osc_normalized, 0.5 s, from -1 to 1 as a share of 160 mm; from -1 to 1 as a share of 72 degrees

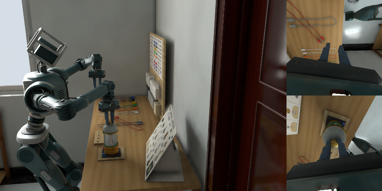R 421 -269 206, 0 0 -100, -87 -50 0, 22. L 340 231 281, 0 0 -100, -97 26 0, 27. Base. Camera 440 -1783 805, 11 95 -29, 99 -12 -1

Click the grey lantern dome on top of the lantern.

[0.004, -0.001, -0.079, 0.000, 0.000, 0.000, 0.78, 0.000, 0.000, 0.000, 0.000, 0.000, 0.000, 0.52, 0.000, 0.000, 0.000]
